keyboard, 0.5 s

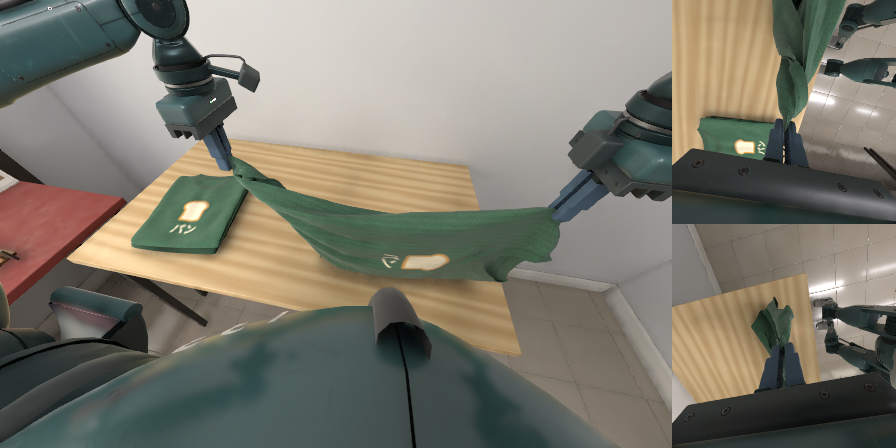R 338 242 231, 0 100 0, -20 0 -98, 6. L -202 242 353, 1 100 -1, -19 -1 -98, 4. Base. Head 12 50. Camera 585, 0 77 64, 100 0 0

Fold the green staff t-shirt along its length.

R> r32 L> r31 s1 z2
